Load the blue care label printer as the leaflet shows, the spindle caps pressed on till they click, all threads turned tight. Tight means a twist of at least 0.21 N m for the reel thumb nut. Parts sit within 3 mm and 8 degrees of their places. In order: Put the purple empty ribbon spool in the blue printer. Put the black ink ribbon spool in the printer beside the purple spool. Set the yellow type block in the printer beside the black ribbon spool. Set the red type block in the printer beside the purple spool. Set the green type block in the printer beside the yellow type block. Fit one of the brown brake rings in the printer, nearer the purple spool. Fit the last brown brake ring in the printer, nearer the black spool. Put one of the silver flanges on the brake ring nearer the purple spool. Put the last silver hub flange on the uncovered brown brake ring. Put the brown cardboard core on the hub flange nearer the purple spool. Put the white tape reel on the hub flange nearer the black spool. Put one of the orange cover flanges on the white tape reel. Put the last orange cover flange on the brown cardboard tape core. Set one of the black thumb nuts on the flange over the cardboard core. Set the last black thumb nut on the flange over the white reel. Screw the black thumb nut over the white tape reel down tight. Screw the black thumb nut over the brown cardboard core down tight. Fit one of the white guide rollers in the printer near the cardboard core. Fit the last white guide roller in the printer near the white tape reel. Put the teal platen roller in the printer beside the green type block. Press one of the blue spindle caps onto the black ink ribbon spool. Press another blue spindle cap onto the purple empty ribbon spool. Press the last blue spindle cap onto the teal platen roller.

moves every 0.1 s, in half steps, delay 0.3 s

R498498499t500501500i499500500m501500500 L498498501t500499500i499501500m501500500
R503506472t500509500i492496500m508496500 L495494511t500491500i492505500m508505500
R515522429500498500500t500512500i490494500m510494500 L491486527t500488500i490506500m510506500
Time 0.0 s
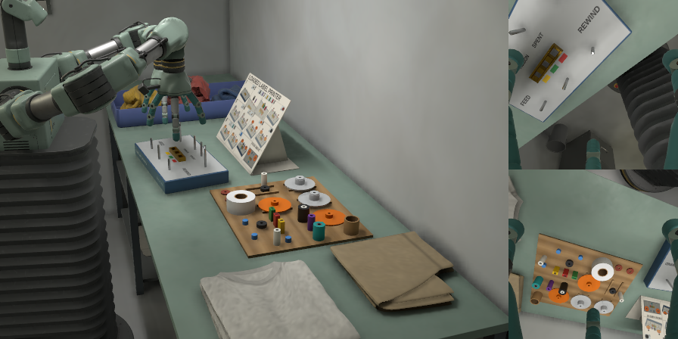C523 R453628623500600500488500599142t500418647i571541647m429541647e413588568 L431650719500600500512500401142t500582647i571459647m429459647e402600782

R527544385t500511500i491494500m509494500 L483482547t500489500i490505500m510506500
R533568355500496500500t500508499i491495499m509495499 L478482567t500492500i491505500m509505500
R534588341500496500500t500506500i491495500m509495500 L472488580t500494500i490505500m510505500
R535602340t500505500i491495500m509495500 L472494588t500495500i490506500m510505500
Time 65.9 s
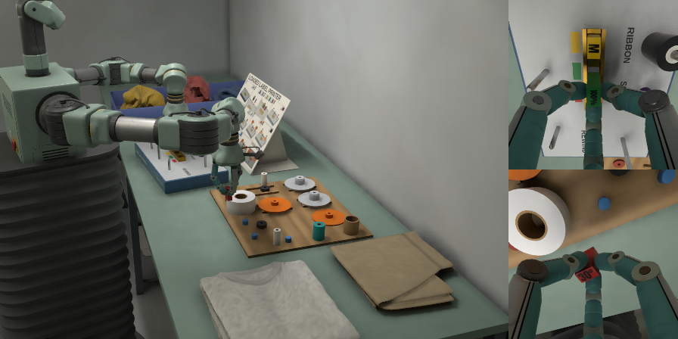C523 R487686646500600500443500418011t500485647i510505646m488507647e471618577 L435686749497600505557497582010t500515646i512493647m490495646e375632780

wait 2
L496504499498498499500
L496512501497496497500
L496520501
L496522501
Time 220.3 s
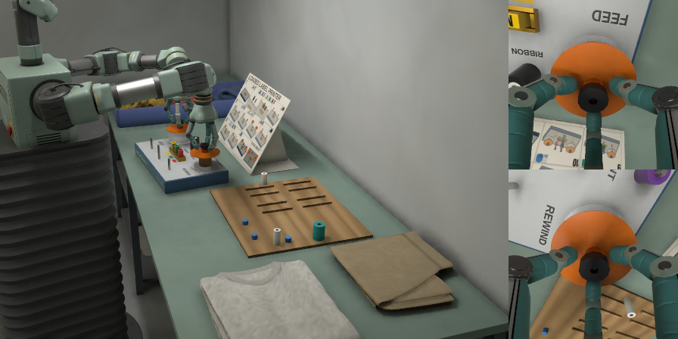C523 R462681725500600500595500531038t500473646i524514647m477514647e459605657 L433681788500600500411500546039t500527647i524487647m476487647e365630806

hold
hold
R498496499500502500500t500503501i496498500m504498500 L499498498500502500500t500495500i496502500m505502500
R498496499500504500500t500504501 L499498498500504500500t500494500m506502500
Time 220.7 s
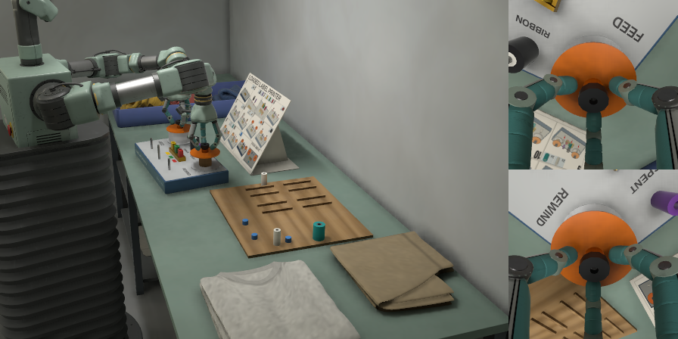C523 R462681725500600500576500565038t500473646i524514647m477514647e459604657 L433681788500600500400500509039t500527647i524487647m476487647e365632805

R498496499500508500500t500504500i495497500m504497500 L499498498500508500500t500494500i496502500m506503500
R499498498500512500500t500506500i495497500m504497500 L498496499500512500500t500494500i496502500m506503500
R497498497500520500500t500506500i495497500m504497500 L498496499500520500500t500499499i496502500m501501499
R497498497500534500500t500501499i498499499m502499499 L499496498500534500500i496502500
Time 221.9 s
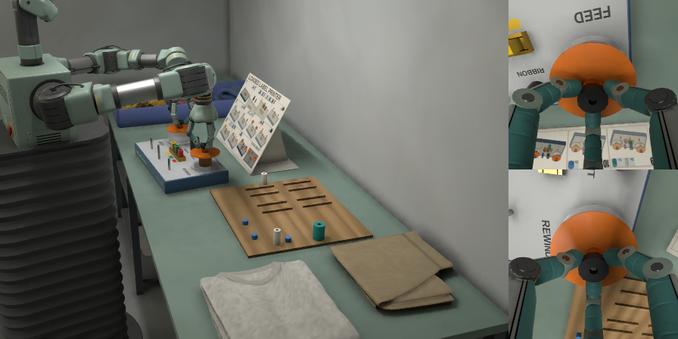C523 R462681725500600500600500491026t500480646i518510647m482511646e459607656 L433682788500600500437500578026t500520647i518489646m482489647e365627806

R497498497500650500500 L499496498501656498500t500484493m519511490
R497496497500652500500 L497496497501656498500i483511490
R497498497500652500500 L497496497501654498500
R497496497500652500500 L497496497501654498500
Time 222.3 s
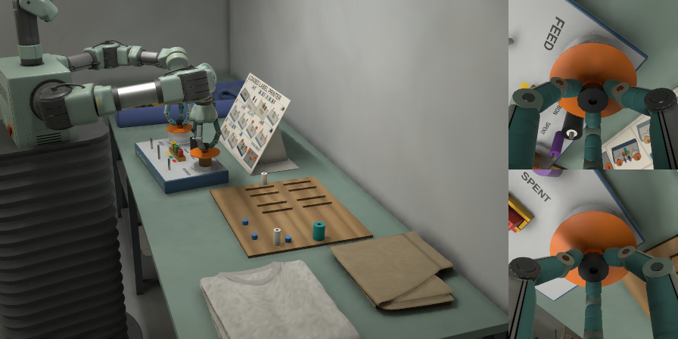C523 R462681725500600500571500429025t500480646i518510646m482511646e460610656 L433682788500600500504500600026t500520647i518489646m482490647e365622806

R497498495500650500500 L497496497500654500500
R497496495500650500500 L497496497500656500500
R497498495500650500500i481492490m516489491 L499496498500656500500
R497496497500652500500e501536504 L499496498501656498500
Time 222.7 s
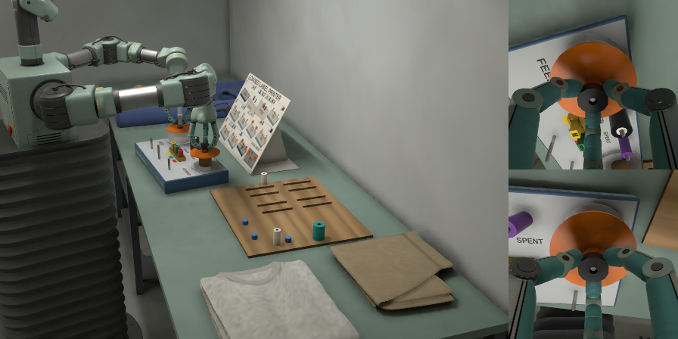C523 R462681725500600500498500400025t500480646i518510646m482511646e460613655 L433682788500600500576500565025t500520647i518489646m482489647e364618806

R497498497500652500500 L499496498501654498500
R497496497500648500500 L497496497501650498500
R499496498500628500500 L499496498501630498500
R499496498500608500500 L499496498501608498500
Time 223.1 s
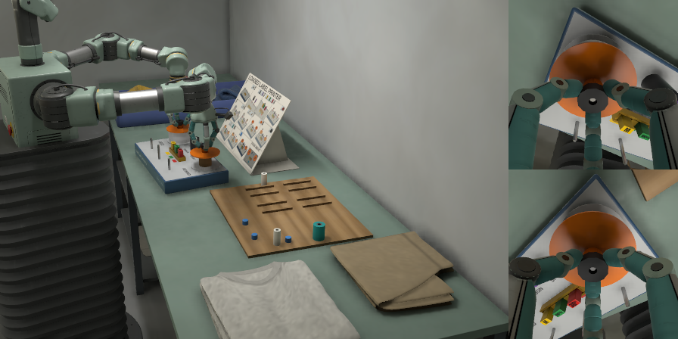C523 R462681725500600500420500439026t500479646i518510646m482510646e461617654 L433682788500600499597500478025t500520647i518489646m482489647e365614806

R497496497500590500500t500511495i484494493m514491493 L499496498500588500500t500489495i488508494m514508493
R497496497500580500500t500510496i486495494m512492494 L499496498502580501500
R497496497500578500500 L499496498502576501500i489509494
R497498497500576500500t500512494i484494492m514490492 L499496498501574498500t500488495
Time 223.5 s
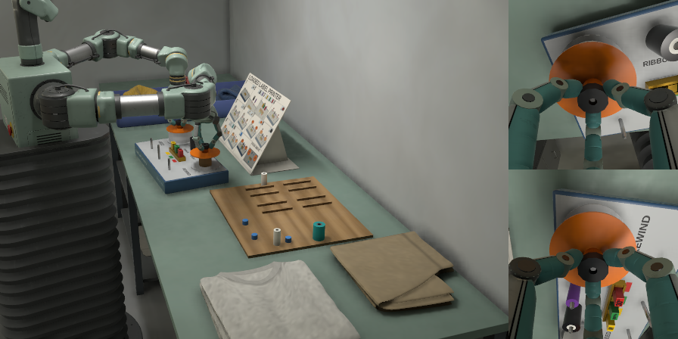C523 R462681725500600500400500497026t500479646i518510646m482510646e461621654 L433682788500600499566499425025t500520647i518489646m482490647e365611806

R497496497500576500500t500513494i482493491m515489491 L497496497501574498500i488510493m516508493
R497496497500576500500t500514494i481493491m516488491 L497496497501574498500t500486494i486511492m518509491
R497496497500576500500 L499496498500574500500t500485493i485512491m520510490
R497496497500576500500 L499496498500574500500t500484493i484513491
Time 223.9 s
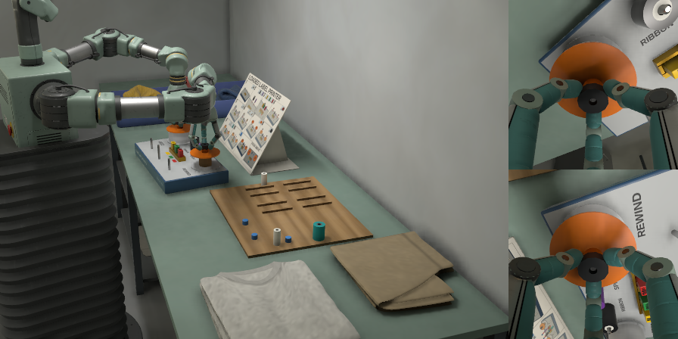C523 R462681725500600500410500543026t500479646i518509646m482511646e461624654 L433682788500600500525500403026t500520647i518489646m481490647e365609805

R497496497500578500500i480494490m515487491 L499496498500574500500
R497496497500574500500 L497496497500572500500m521509490
R497496497500562500500i479496490m514485491 L497496497500560500500i486514491
R497496497500548500500 L496496499500546500500
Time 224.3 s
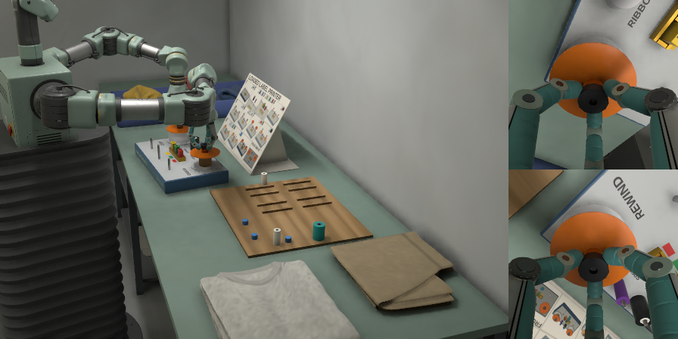C523 R462681725501600500430500571026t500480646i519509646m483512646e460626655 L433682788500600500491500400026t500520647i517488646m481491647e365608805

R499496498500536500500i478499491m512481491 L496496499500534500500i487516491m523507490
R499496498500530500500 L496496499501528498500
R499496498500528500500i478501491m511478490 L498496499501526498500
R499496498500526500500 L498496499501526498500
